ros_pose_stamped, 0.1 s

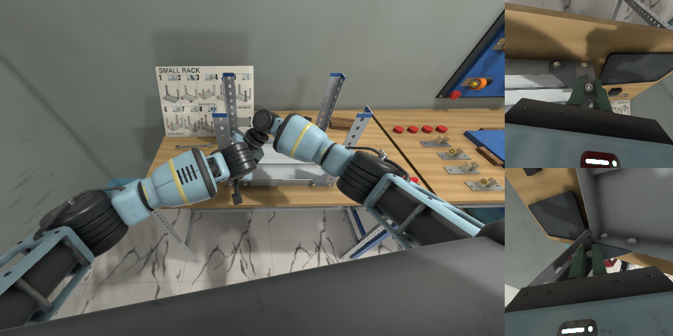R 577 -12 81, -13 62 -77, -14 -78 -61, 12. L 544 -3 75, 48 15 -87, 16 95 25, 17. Base. Head -10 49. Camera 140 -15 577, 65 -11 -75, -17 -99 0
right_pose: {position: {x: 0.5773, y: -0.0120, z: 0.0806}, orientation: {x: -0.940, y: 0.043, z: 0.084, w: 0.327}}
right_gripper: {position: 0.0118}
left_pose: {position: {x: 0.5442, y: -0.0033, z: 0.0751}, orientation: {x: 0.112, y: 0.960, z: 0.105, w: 0.235}}
left_gripper: {position: 0.0174}
base: {forward: 0.0000, left: 0.0000, turn_left: 0.000}
head: {pan: -0.172, tilt: 0.850}

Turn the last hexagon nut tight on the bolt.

right_pose: {position: {x: 0.5772, y: -0.0113, z: 0.0805}, orientation: {x: -0.940, y: 0.043, z: 0.084, w: 0.327}}
right_gripper: {position: 0.0000}
left_pose: {position: {x: 0.5441, y: -0.0016, z: 0.0735}, orientation: {x: 0.073, y: 0.971, z: -0.073, w: 0.217}}
left_gripper: {position: 0.0172}
base: {forward: 0.0002, left: 0.0001, turn_left: 0.000}
head: {pan: -0.175, tilt: 0.850}
